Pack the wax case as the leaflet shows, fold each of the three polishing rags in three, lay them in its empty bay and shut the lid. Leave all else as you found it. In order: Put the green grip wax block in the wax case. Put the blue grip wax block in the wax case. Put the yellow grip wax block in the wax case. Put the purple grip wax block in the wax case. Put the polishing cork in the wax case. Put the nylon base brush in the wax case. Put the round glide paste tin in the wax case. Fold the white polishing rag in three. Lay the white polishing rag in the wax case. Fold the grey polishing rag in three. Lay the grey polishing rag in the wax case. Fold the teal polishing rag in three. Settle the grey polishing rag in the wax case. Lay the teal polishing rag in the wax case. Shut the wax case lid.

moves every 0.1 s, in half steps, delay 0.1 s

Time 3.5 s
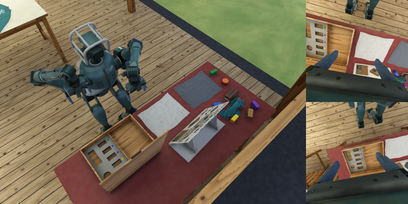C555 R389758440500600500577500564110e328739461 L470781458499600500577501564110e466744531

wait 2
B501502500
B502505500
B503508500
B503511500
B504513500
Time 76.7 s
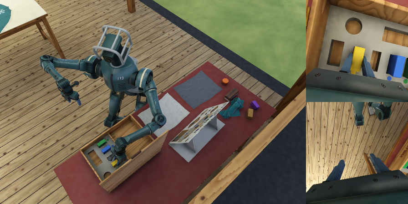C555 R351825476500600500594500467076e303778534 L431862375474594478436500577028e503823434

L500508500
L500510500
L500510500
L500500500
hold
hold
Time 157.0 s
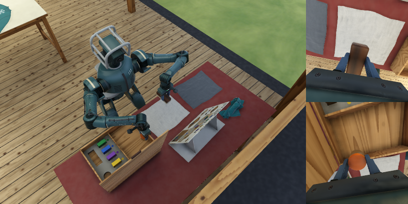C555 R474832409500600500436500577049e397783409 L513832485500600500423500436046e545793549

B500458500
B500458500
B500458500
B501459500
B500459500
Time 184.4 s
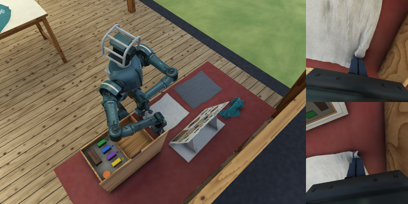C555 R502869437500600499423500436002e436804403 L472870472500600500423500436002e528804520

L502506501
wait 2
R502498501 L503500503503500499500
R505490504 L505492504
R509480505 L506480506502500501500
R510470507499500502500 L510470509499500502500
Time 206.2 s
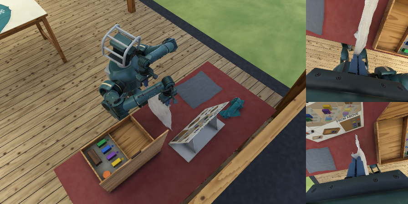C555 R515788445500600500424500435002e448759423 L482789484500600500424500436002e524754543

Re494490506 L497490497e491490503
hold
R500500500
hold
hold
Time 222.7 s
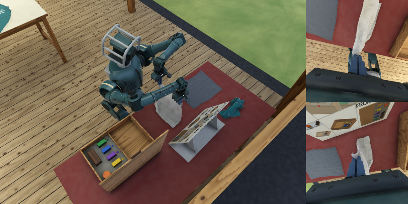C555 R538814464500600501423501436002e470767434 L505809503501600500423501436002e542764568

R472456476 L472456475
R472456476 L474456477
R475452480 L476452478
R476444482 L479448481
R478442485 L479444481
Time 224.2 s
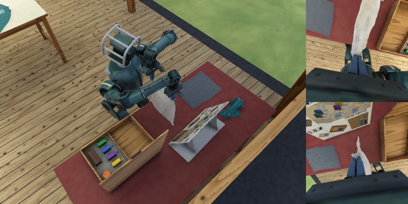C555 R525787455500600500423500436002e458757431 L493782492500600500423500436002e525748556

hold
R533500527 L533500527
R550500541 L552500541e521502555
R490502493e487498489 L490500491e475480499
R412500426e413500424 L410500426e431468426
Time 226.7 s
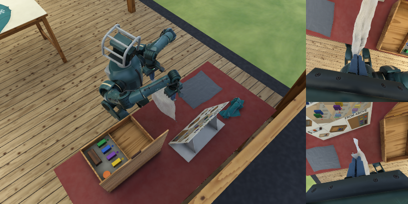C555 R525787455500600501423500436002e457757431 L494782492500600500423501436002e522746557

hold
hold
hold
hold
hold
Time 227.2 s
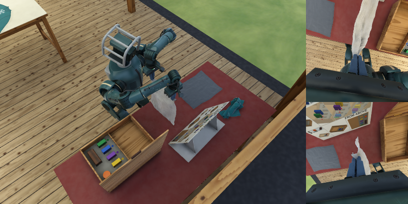C555 R525787455500600500423500436002e457757431 L494782492500600500423501436002e522746557

hold
hold
hold
hold
hold
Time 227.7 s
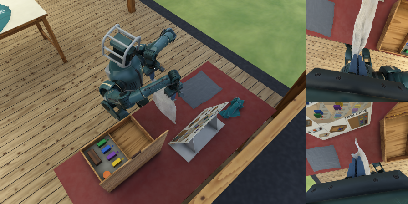C555 R525787455500600500423500436002e457757431 L494782492500600500423501436002e522746557

hold
hold
hold
hold
hold
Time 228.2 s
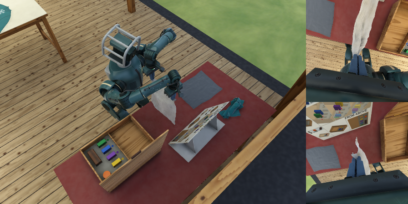C555 R525787455500600500423500436002e457757431 L494782492500600500423501436002e522746557

hold
hold
hold
hold
hold
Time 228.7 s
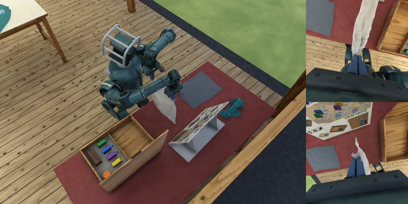C555 R525787455500600500423500436002e457757431 L494782492500600500423501436002e522746557

hold
hold
hold
hold
hold
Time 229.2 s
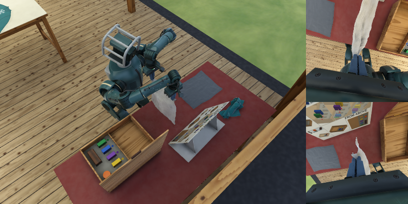C555 R525787455500600500423500436002e457757431 L494782492500600500423501436002e522746557

hold
hold
hold
hold
hold
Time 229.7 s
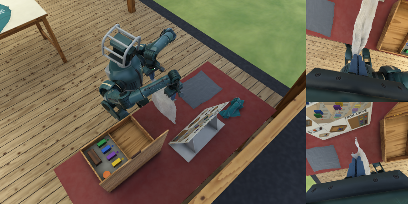C555 R525787455500600500423500436002e457757431 L494782492500600500423501436002e522746557

hold
hold
R481504481 L478504485
R459506462 L456508467
R449508450 L442510457
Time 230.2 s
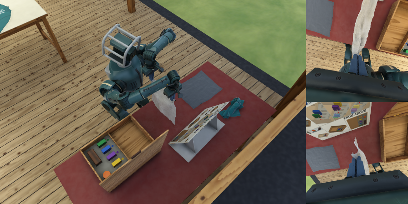C555 R522787453500600500424500436002e456757430 L491782490500600500424500436002e522746556

R450508453e449506463 L444510457
R453508456 L447508460
R456510459 L452510466
R484522484 L483522488
R519534514 L519534514
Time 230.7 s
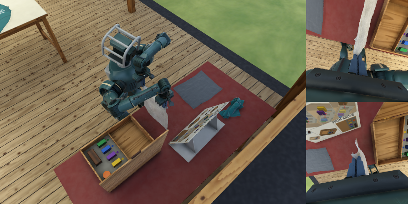C555 R510790441500600501423501436002e443760420 L477785480501600501423501436002e512745544

R542534534 L542534534
R545528537 L545528537499500502500
R541524536e538496525 L541524536
R541522536 L543522537
R543522537 L543522537
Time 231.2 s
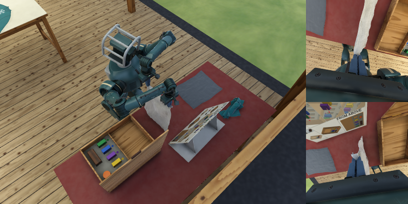C555 R520798449500600501423500436002e451761423 L487793488500600500424500436002e521747552

R544524535 L544522535
R538532531 L538530531
R535538530 L535536530
R533542529 L533540529500502500500
R533542527e530510518 L533540527
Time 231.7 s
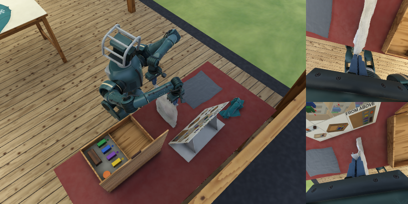C555 R530806458500600501423500436002e461764428 L497801497500600500424500436002e530752562

R533542527 L533542527
R533542527 L533542527
R533542527 L533542527
R533542529 L533540527e516518535
R531542529 L533540527
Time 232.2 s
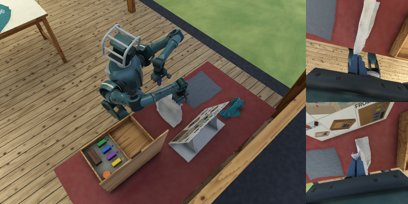C555 R539817465500600501423500436002e470768433 L506812504500600500423500436002e538758570

R530540526 L530538526
R521524515 L520524517
hold
hold
hold
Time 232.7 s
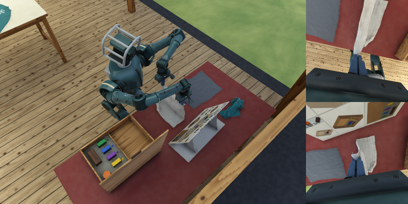C555 R544823469500600501423500436002e476772437 L511818508500600500423500436002e541762577

L500500500
hold
hold
hold
hold
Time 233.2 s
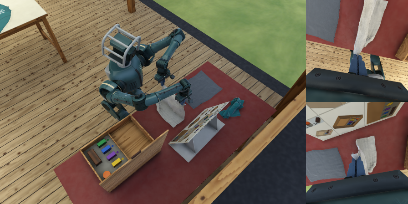C555 R544823469500600501423500436002e476772437 L511818508500600500423500436002e541762576

hold
R487516489e489494488 L487516489
R475530480e477498472 L475530480
R467538473e474506463 L467538473
R467538473 L469538473
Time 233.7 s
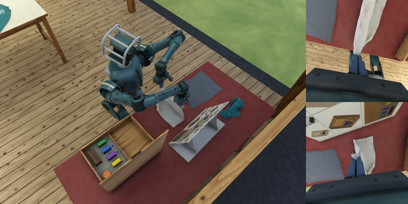C555 R541827466500600501423501436002e473771435 L508822505500600500423500436002e541762573

R469538473 L469540473
R470538476 L470538474
R468538475497500501500 L469536473
R469538473 L469536473
R469536473 L470538474
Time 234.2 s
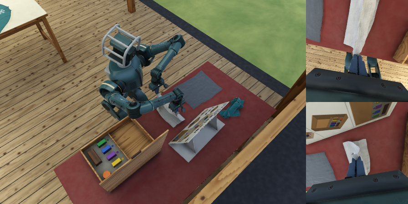C555 R532837460500600500423500436002e467775425 L499832498500600500423500436002e539763561

R469538473 L470538474
R469538473e472508475 L468538475
R469538473 L468538475
R470536476 L469536473
R470536476 L472534475
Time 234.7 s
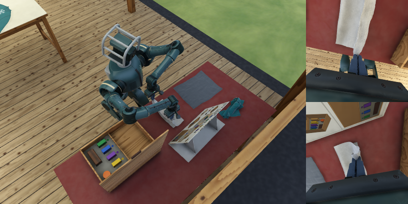C555 R523848452500600500423500436002e458779417 L490843491500600500423500436002e535766546

R482522484 L481522486
R494506494 L493508496
hold
hold
hold
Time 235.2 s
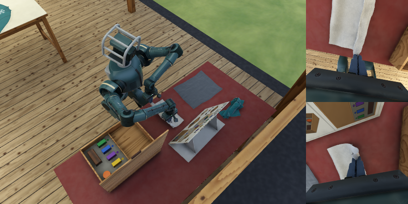C555 R521851450500600500423500436002e456780415 L488846489500600500423500436002e534767542

R510508507501502496500 L512508508503498497500
R521516513504502493500 L524518516504498495500
R524522516507500492500 L531524520506500494500
R525520514507500492500 L529524520506500494500
R523520514507500492500 L530524518507500492500
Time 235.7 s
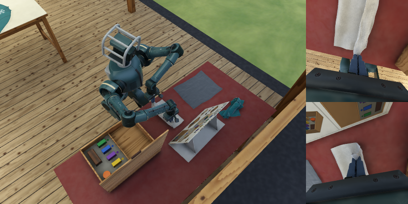C555 R525854452504600503423505436002e458782415 L493850492504600503424505436002e535768544

R524520516507500492500 L530524518507500492500
R523518514507500492500e508508502 L528522517507500492500
R519514512507500492500 L524520516507500492500
R517512512507500492500 L522520515505500491500
R516512509506500494500 L522520515504500493500
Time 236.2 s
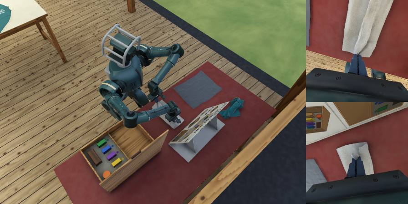C555 R530859456511599509424514437002e460785416 L500856496511599509424514436002e536769544

R518512510506500494500 L522520515506500494500
R517514512505500491500 L524520516507500492500
R517514512505502491500 L522520515507500492500
R516514509506502494500 L522520515506500494500
R516514509506500495500 L521522515504500495500
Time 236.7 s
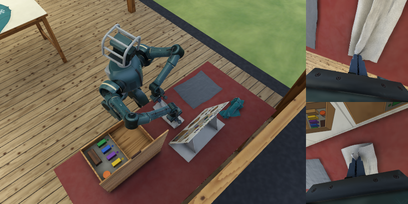C555 R535862459518597514425523438002e461789416 L506861501517597514426522437002e537770544

R515516511 L519524512503500497500
R515518513501500496500 L517526514
R513518511 L517526512503500499500
R509510505 L510516507501500498500
hold
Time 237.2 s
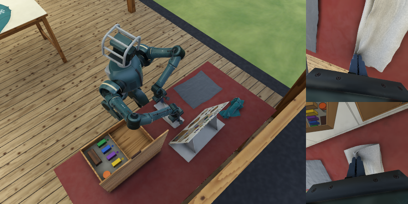C555 R539866462520597516426526439002e465793417 L511868504520597517426526438002e539773544

hold
hold
R501500503500500500512 L503502503500500500512
R505500506500500500524 L506500506500500500524
R508500507 L508500507
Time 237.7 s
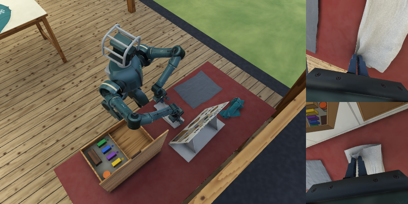C555 R539866462521597516426526439012e465793417 L511868504520597516426526437010e539773544

R510498507502500501513 L508498507500500500515
R507494504 L507494504e498490508
R503492503 L503492503
L502494501
hold
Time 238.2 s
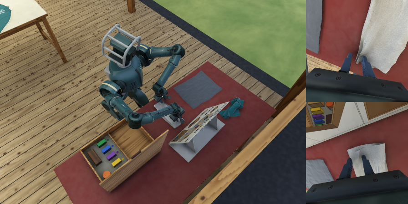C555 R541865463520596517425526439030e466793418 L513866506520597516426526437030e539772546

hold
hold
R499494497496506505500 L495494496499506504500
R495486496495512509504e507478511 L492488493497514510504
R494478494493520515500e515470519 L489480488493522515500
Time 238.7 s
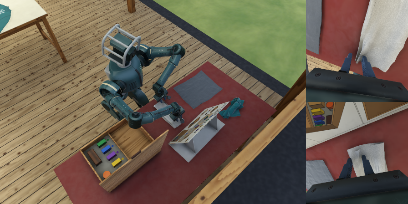C555 R540864463519597515423524440030e467792419 L512866505518597515424524439030e539772547

R492476493492526518505 L488476486493530517500
R494480494495532515500 L489480488496534513500
R497486497500536508500 L492486491499536510500
R497492497501538504500 L494492492500538506500
R498492499501538504500 L496492492501538504503
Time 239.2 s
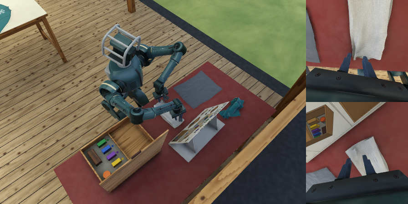C555 R539860462510599508408513463035e469787422 L510861502510599508408512463034e542772553

R498492499501538504500e503482509 L495494494501538504500
R499492497501538504500 L497494495501538504500
R499494497499538504500 L498494493499538504500
R496494499500538506503 L496492492499538504500
R496494499500538506500 L496492492501538504500
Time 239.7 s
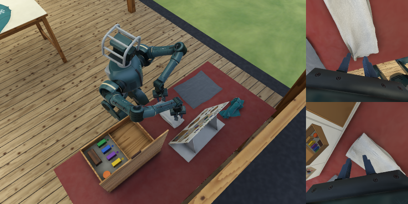C555 R538858461509600504400509497035e470783424 L509859500509600504400509497037e543774554

R499492497501538504500 L496492492501538504500
R498492499501538504500 L496494492499538504500
R496492499501538504500e503484509 L495494494499538504500e501500504
R496494499499538504500 L495494494501540504500
R498494499499538504500 L495492494501538504503
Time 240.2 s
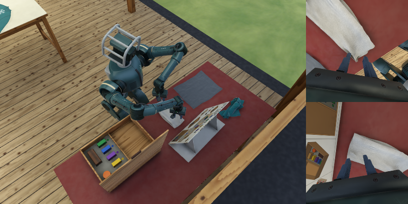C555 R537856461505600502405504531038e471781426 L508857499506600502405505531037e544775555

R498494499501538504500 L495492494501538504500
R498492499501538504500 L497492495501538504500
R497492497501538504500 L498494493501538504500
R496494499501536504500e501486509 L496494492499538504500
R498494499501532504500 L495494494499534504500
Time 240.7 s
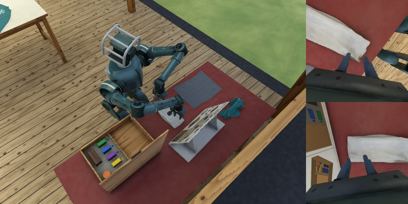C555 R537854460502600500421501562038e471778428 L507855497502600501422501562040e545777556

R498494499499528502503 L497494497499528502500
R498496499499522502500 L497496497501520503500
R498498499499514502500 L497498497501514503500
R500498500
hold
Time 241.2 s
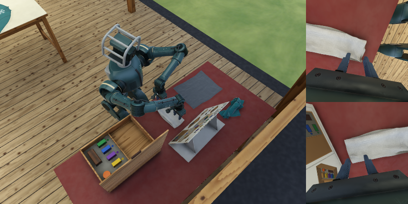C555 R536853460500600500435500576041e472776429 L506854496500600500436500577040e546779556

hold
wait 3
R503510503502500501497 L505510504
R507522504502502501494 L508522507500500500495
R512538508 L513536511
R516544509 L515542513498500499497
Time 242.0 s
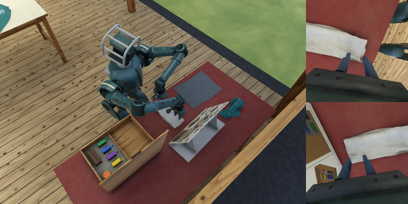C555 R537855461499600500436499577035e473778430 L507856497500600500436500577036e546780557

R516544509e519524512 L515542513
R515538507501500498496e517516514 L512536510
R509528505e512512508 L508526507e501506503
R505518504 L506518506
hold
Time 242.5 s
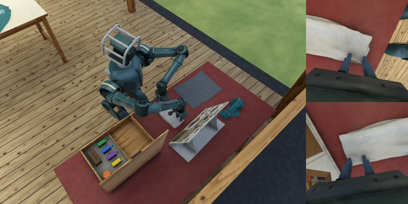C555 R541865463500600501436499577031e477783433 L510866500500600500436500577033e548785559

R502502501 L502504501500500500497
L500500500
hold
hold
hold
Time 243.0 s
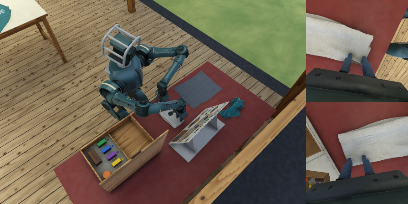C555 R541866463500600501436499577031e478784433 L511867500500600499436501577030e549785559

R500504500 L500504500
R500510500 L500508500
R500514500 L500512500
R500510500 L500510500
R500508500 L500506500
R500508500
